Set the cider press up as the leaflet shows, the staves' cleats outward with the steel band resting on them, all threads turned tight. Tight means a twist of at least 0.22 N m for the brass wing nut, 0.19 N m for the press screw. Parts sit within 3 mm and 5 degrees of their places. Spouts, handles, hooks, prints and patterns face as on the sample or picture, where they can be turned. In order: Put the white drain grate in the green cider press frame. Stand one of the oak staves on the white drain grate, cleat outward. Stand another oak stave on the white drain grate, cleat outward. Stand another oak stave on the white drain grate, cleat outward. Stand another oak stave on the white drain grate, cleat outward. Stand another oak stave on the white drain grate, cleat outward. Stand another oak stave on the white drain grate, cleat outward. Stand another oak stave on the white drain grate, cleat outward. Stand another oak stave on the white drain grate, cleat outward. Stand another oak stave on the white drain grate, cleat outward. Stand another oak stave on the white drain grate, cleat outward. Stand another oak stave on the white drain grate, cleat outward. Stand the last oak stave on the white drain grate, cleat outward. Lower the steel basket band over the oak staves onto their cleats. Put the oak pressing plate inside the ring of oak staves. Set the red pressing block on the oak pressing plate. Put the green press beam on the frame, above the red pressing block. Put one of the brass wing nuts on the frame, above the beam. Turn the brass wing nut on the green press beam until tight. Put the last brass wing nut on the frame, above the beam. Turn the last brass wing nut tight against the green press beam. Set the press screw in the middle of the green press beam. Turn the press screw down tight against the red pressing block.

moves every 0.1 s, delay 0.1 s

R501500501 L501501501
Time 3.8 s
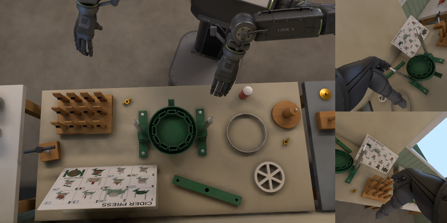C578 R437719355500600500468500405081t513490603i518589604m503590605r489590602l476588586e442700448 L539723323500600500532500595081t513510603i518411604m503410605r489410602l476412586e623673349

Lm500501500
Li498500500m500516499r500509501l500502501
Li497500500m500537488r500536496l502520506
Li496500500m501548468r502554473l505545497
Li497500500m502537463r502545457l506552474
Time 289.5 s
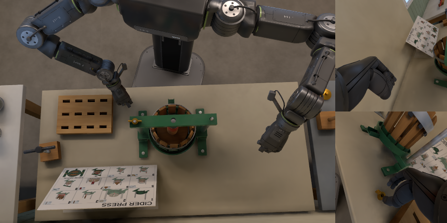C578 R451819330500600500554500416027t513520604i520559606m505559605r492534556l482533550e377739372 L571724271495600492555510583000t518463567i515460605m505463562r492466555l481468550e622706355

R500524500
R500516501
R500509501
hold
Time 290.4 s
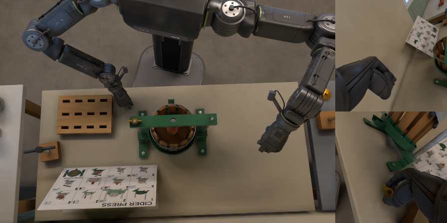C578 R450827330500600500554500416025t513521604i520557606m505558605r492534556l482533550e379742372 L571724271495600492555510583000t518463567i515460605m505463562r492466555l481468550e622706355

Rt500504500i500494500m500495500
Rt500504500i500494500m500495500
Rt500499500i500494500m500499500
Rt500502499i500498499m500499499
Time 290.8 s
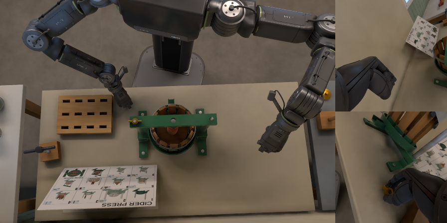C578 R450826330500600500554500416016t513523605i520551606m505553606r492534556l482533550e379742372 L571724271495600492555510583000t518463567i515460605m505463562r492466555l481468550e622706355

Rt500508498i499497499m500497499r500500499l500500499
Rt501514496i499497498m500495498r500500497l500500498
Rt501510498
Rl501500498
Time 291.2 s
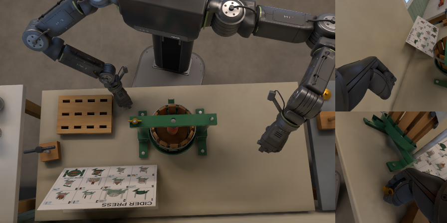C578 R450827330500600500554500416014t513525604i520550606m506553605r492534554l482533549e379742372 L571724271495600492555510583000t518463567i515460605m505463562r492466555l481468550e622706355

Ri499496499r500500498l501501498
Rt501509498m499495498r500500498
Rr500500498l500500498
Rr500500498l500500498
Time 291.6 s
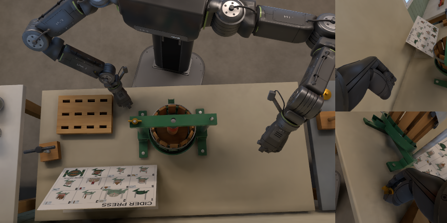C578 R450827330500600500554500416014t513525604i520550606m505553605r492534552l483534546e379742372 L571724271495600492555510583000t518463567i515460605m505463562r492466555l481468550e622706355

Rt501510497i500495498m500494498r500500498
Rr500500498l500500498
Rr500501498l500501498
hold
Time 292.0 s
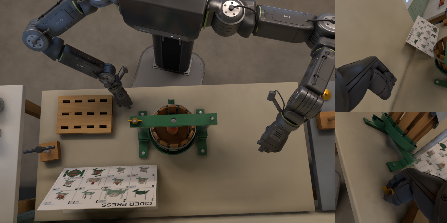C578 R450827330500600500554500416014t513525604i520549605m505553605r492534549l482533544e379742372 L571724271495600492555510583000t518463567i515460605m505463562r492466555l481468550e622706355

hold
R500488501
R501473500500498500500r500501499l500501500
R508456498500493500500e490472491
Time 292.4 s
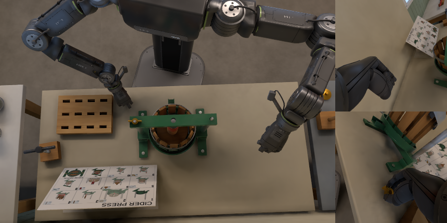C578 R450823330500600500555500416014t513525604i521549605m505553605r492535548l482535543e378740372 L571724271495600492555510583000t518463567i515460605m505463562r492466555l481468550e622706355

R518444495500487500500e492466481
R530435492500481500500t501512497m500493497r499501499e498461467 L500500501
R539429489500478500500e505459457
R546427488500476500500e514453446
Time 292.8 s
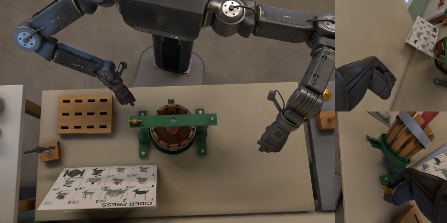C578 R459803327500600499568500427014t513525604i521549605m506553605r491536547l482535543e377729363 L571724271495600492555510583000t518463567i515460605m505463562r492466555l481468550e622705355

R550427487500476500500
R552427487500476500500i498495499m499493497
R554428486500478500500
R555430484501484500500
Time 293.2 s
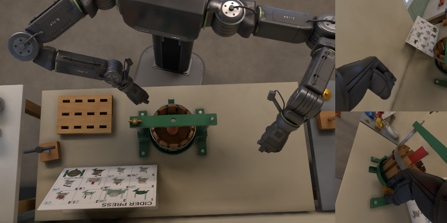C578 R475779322500600499585500447014t513525604i520549606m505553605r491536547l482535543e385712345 L571724271495600492555510583000t518463567i515460605m505463562r492466555l481468550e622706355

R556431483e548442456
R558433481e550444463
R559434479500499500500
R560437476
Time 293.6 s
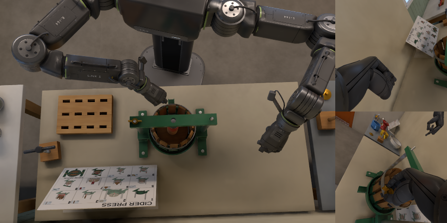C578 R494757316499600500589501454014t513525604i520549606m505553605r491536547l482535543e401694332 L571724271495600492555510583000t518463567i515460605m505463562r492466555l481468550e622706355

R562438473
R562442471
R564444469
R564449467e562482486
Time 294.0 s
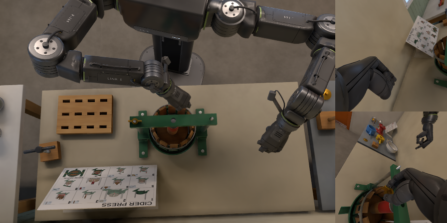C578 R514738306498600500589501454014t513525604i520549606m505553605r491536547l482535543e420683325 L571724271495600492555510583000t518463567i515460605m505463562r492466555l481468550e622706355

R563454466e564487489
R556468469e557494492
R546483475
R530506483
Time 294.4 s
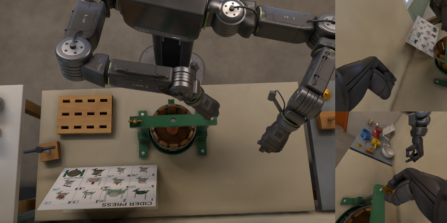C578 R534725297499600501589502455014t513525604i520549606m505553605r491536547l482535543e440680322 L572724271495600492555510583000t518463567i515460605m505463562r492466555l481468550e622706355

R516524490
R506536495e506521493
R501537498e501526492
R500527500e499522494
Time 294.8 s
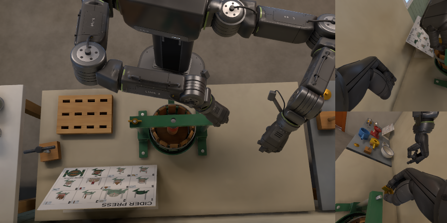C578 R538734294499600500589501454014t513525604i520549606m505553605r491536547l482535543e444686320 L571724271495600492555510583000t518463567i515460605m505463562r492466555l481468550e622706355

hold
hold
R499502502
hold
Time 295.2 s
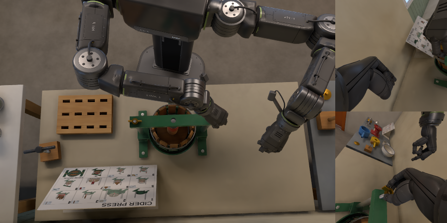C578 R538738294499600500589500454014t513525604i520549606m505553605r491536547l482535543e444690319 L571724271495600492555510583000t518463567i515460605m505463562r492466555l481468550e622706355

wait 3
R498500501
hold
R498500502
R499500502
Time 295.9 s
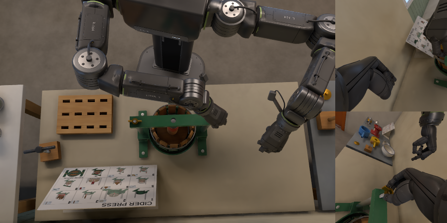C578 R538738294499600500589500454014t513525604i520549606m505553605r491536547l482535543e444690319 L571724271495600492555510583000t518463567i515460605m505463562r492466555l481468550e622706355

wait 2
R499500502500502500500
R499501503499505500500e501499500
R499502504498507501500
R499503503e501504499
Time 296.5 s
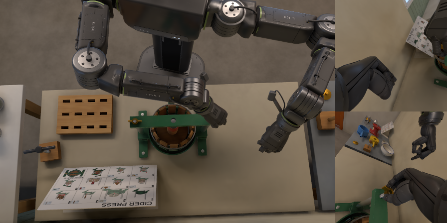C578 R538738294499600499587500451014t513525604i520549606m505553605r491536547l482535543e444689319 L571724271495600492555510583000t518463567i515460605m505463562r492466555l481468550e622706355

R499505503e501508498
R499506502500501500500
R499507501
R499508501
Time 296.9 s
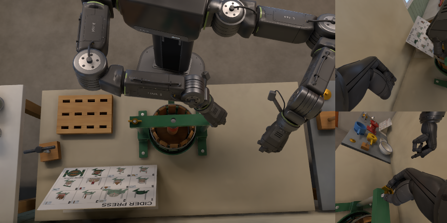C578 R538739294499600499586500448014t513525604i520549606m505553605r491536547l482535543e444691319 L571724271495600492555510583000t518463567i515460605m505463562r492466555l481468550e622706355

R499508501
R499508502t500512496
R499508502
R499508502e500509498
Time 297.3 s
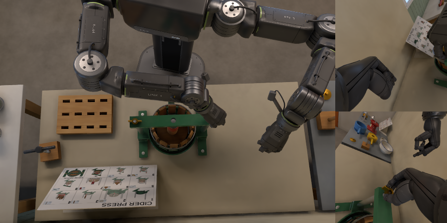C578 R538742294499600499586501449013t513525604i520549606m505553605r491536547l482535543e444693318 L571724271495600492555510583000t518463567i515460605m505463562r492466555l481468550e622706355

R500508501
hold
hold
R499503501
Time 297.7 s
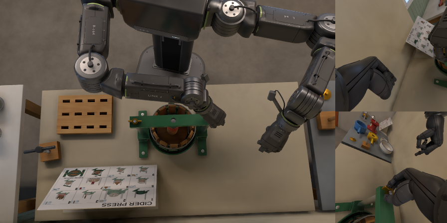C578 R538743294499600498586500448013t512525604i519549605m505552605r491536547l482535543e444695318 L571724271495600492555510583000t518463567i515460605m505463562r492466555l481468550e622705355

hold
R499501501
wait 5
Rt501511497i500496498m500495498
Rt500505499i500498499m500498499
Rt500499500i500501500m500501500
hold
Rt500498500i499502500m500502500
Rt500498500i500502500m500502500
Rt500496500i500504500m500504500
Rt500494500i500509500m500505500r500500503l500498502
